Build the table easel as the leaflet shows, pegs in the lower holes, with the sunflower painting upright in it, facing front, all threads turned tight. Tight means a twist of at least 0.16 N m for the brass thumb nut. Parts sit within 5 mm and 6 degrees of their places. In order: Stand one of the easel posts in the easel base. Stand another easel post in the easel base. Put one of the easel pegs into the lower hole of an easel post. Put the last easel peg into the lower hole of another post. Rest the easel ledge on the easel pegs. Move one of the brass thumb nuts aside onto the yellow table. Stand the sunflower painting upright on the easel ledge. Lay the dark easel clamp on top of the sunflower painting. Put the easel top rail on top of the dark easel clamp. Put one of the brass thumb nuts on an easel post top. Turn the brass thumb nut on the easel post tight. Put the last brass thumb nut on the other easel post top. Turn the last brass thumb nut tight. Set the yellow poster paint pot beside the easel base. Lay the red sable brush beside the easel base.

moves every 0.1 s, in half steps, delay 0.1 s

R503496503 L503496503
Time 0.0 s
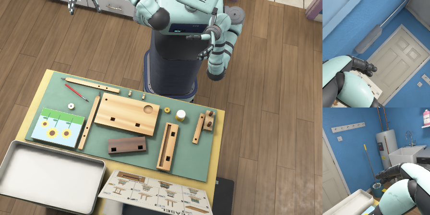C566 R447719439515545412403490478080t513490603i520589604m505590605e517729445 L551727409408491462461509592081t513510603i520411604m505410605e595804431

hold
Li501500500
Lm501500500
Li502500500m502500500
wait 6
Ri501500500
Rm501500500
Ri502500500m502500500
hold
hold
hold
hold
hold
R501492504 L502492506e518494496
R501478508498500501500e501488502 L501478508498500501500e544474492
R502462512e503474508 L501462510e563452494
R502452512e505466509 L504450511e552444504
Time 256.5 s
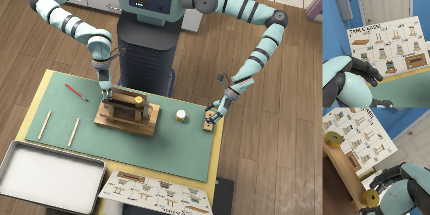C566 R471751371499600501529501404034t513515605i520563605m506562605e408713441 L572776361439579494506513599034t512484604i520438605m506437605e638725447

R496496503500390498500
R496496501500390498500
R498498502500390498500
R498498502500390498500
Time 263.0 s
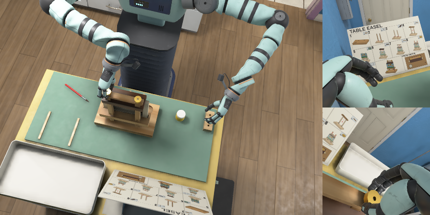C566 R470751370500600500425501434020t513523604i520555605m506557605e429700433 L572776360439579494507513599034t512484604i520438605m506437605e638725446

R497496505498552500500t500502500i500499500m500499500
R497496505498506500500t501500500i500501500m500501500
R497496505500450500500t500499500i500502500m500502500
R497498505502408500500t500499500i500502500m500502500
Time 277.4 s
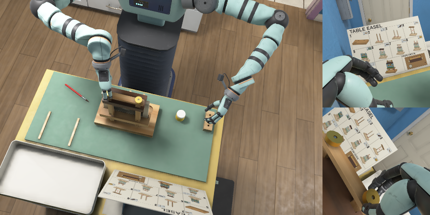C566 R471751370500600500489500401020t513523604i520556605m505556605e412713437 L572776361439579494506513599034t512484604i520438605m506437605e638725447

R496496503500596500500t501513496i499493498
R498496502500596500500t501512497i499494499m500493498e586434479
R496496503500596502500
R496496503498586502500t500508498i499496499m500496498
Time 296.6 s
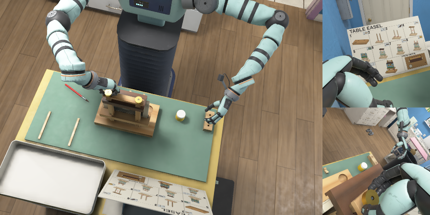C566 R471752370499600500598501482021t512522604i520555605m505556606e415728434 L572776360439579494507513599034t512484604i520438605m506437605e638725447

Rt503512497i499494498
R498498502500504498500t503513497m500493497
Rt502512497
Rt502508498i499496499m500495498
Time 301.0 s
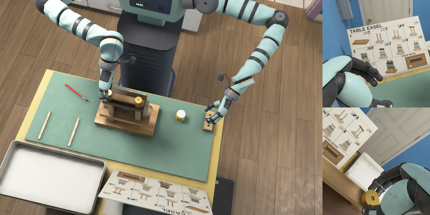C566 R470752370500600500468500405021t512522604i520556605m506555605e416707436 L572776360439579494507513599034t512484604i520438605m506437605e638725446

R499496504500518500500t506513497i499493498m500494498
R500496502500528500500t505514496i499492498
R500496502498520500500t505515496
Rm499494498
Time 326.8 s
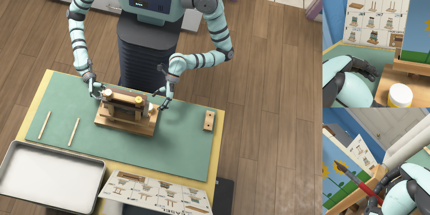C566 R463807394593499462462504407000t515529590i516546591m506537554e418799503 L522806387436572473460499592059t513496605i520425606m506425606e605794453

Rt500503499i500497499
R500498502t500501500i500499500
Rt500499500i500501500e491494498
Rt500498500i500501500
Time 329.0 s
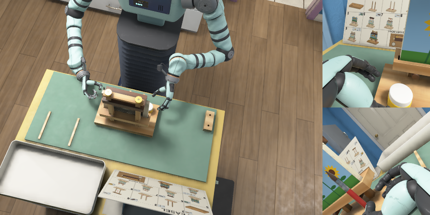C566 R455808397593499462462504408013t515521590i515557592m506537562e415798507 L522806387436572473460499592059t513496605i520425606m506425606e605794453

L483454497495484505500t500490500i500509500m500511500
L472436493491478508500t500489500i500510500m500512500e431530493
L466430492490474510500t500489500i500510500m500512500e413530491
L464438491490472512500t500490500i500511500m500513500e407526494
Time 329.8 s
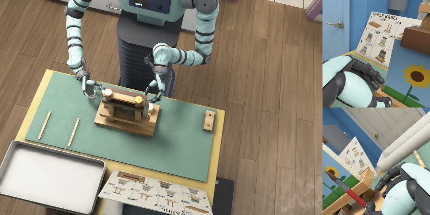C566 R455808397593500462462504408013t515521590i515557592m506537562e414797507 L509787383441558443431501572019t513477604i520445605m506445605e572803453

L468498494490474510500t500496499i500504499m499503499
L481500498493484505500t500500501i500499500m499500500
Lt500496499i500502499m500502499
Lt500501501i500499501m500499501
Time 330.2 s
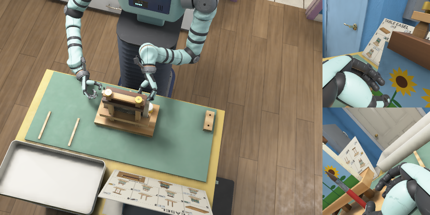C566 R454808397593500462462504408013t515521590i515557592m506537562e414797507 L503786381448551431420500561015t513475604i520447605m505447605e564803454

Lt500497499i500501500m500501500
R502498502 Lt500493498i500503499m500503499
Lt500500501i500500501m500499500
Lt500502501i500499501m500499501
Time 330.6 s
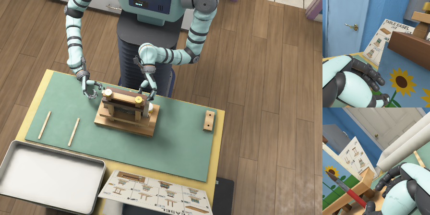C566 R455808397593500462462504408013t515521590i515557592m506537562e414797507 L504786381448551431420500561010t513471603i520449604m505449604e564803454

Li500498501m500498501
hold
hold
L504498499
L506498499
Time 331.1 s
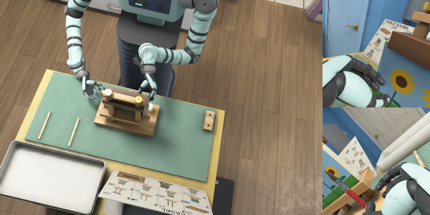C566 R454808397593500462462504408013t515521590i515557592m506537562e414797507 L504786381448551431421500561015t513474604i520447605m505447605e564803454

hold
hold
hold
L499496494
L497494486
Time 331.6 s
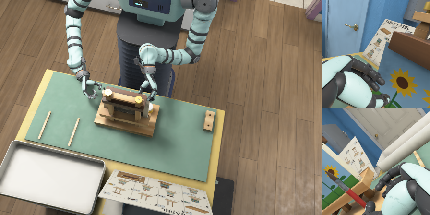C566 R454808397593500462462504408013t515521590i515557592m506537562e414797507 L504786381448551431421500561015t513474604i520447605m505447605e564803453

L497496486
L500498488
L500496490
L500496492
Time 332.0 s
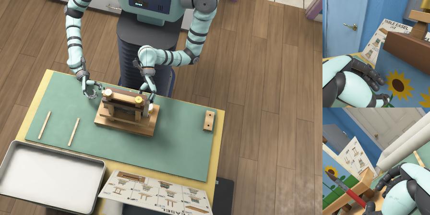C566 R454808397593500462462504408013t515521590i515557592m506537562e414797507 L503786377448551431420500561015t513474604i520447605m505447605e563802451

L500498492
L500498492
hold
hold
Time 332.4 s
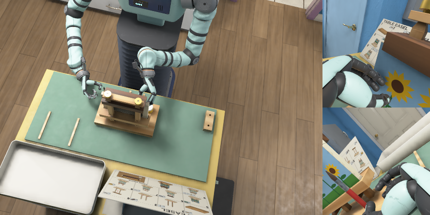C566 R455808397593500462462504408013t515521590i515557592m506537562e414797507 L503786375448551431420500561014t513474604i520448605m505447605e563802450

L501498504
L502498510i501498500
L505498517e505502507
L507498523e508504511
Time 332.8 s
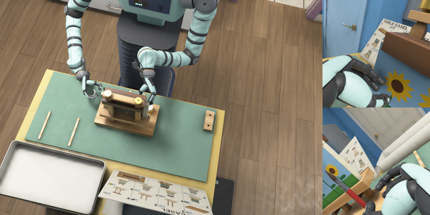C566 R454808397593500462462504408013t515521590i515557592m506537562e414797507 L503786377448551431421500561015t513474604i520447605m505447605e564803451

L508496529e505506517
L508496529i499500500e504506520
L506498519i499501500e502504512
L502498508
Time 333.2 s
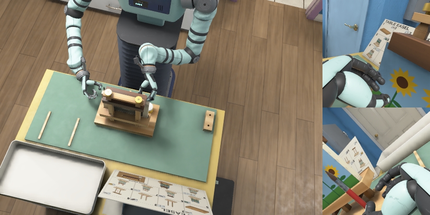C566 R454808397593500462462504408013t515521590i515557592m506537562e414797507 L504786382448550431421500561015t513474604i520446605m505447605e565804455

hold
hold
L500496490
L500496480
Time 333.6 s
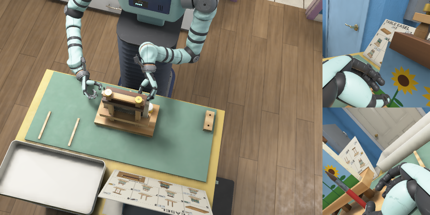C566 R454808397593500462462504408013t515521590i515557592m506537562e414797507 L504786382448551431421500561015t513474604i520447605m505447605e564804454

L498498478
L498498482
L500498488
L500496492
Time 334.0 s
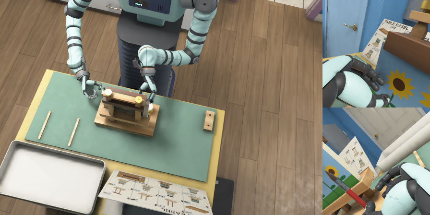C566 R454808397593500462462504408013t515521590i515557592m506537562e414797507 L503786377448551431420500561015t513474604i520447605m505447605e563803451

L501496494
L500498492
L498498492
L498498492e502496487
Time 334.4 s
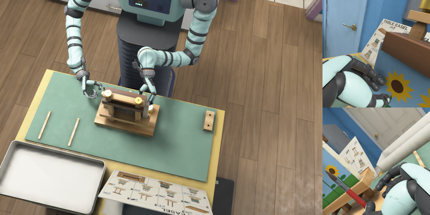C566 R455808397593500462462504408013t515521590i515557592m506537562e414797507 L503786375448551431420501561014t513474604i519448605m505447605e563802450

Li501499501
Li501498501
hold
hold
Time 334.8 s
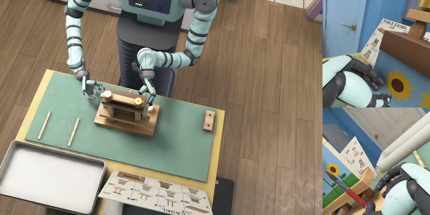C566 R455808397593500462462504408013t515521590i515557592m506537562e414797507 L502786375448551431421500561014t513474604i520448605m505447605e563802449

L503496504
L503496505i501497500
L504498507
L504498507
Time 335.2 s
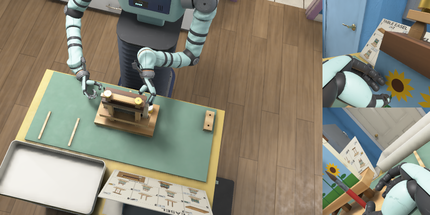C566 R454808397593500462462504408013t515521590i515557592m506537562e414797507 L503786375448551431421500561015t513474604i520447605m505447605e563802450

L504496507
L504496509i499500500
L504498511i499501500
L505498515
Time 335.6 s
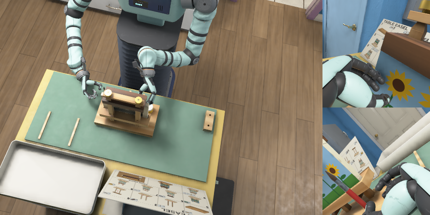C566 R454808397593500462462504408013t515521590i515557592m506537562e414797507 L503786377448551431421500561016t513474604i520446605m505447605e564802451

L507498523i500501500
L506498529
L506498519
L504496507
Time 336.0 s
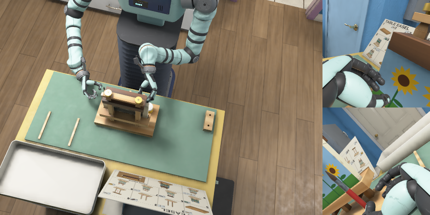C566 R454808397593500462462504408013t515521590i515557592m506537562e414797507 L504786382448550431421500561015t513474604i520447605m505447605e564804455

hold
hold
R497488517 L511490512e507500503
R494480534t499498500i499503500 L522480526t500503500i500497500m500497500e511504512
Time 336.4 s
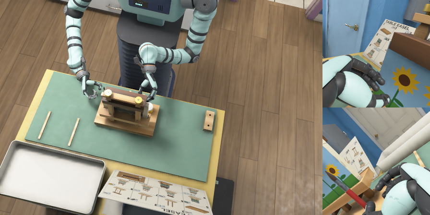C566 R454807398593500462462504408013t515521590i515557592m506537562e414797508 L505785383448551431421500561015t513474604i520447605m505447605e565804455

R492474544t499492501i499509500 L528474537t500509500i500492500m500491500e510506520
R491470549t498489501i498514501 L532472540t500514500i500487500m500486500e509508525
R488468553t499490502i499512502 L535468544t500513500i500488500m500488500e508508529
R487468556t499492502i499508502 L536466546m500492500e506506529
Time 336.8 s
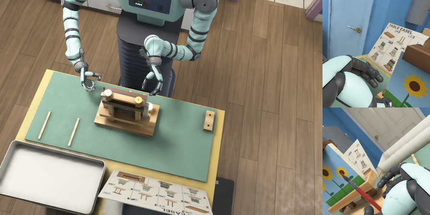C566 R451801410592500462462504408030t513511592i513570593m506537562e409792518 L512779392448550431421500561041t513487605i520434605m505434605e567805461

R489470547 L532472538e505506524
R493478536t500497501 L524480528e502504518
R498488519 L513488514e498502509
Le498500502
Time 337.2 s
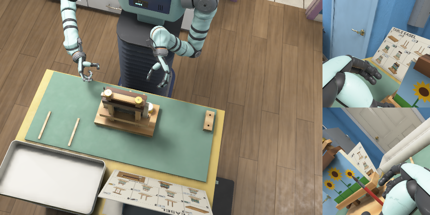C566 R450797416592500462462504408034t513507593i513572594m506537562e407789526 L516775397448550431421500561045t513490605i520432605m505432605e568806464

R502496500 L502498500
hold
hold
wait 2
R504498501
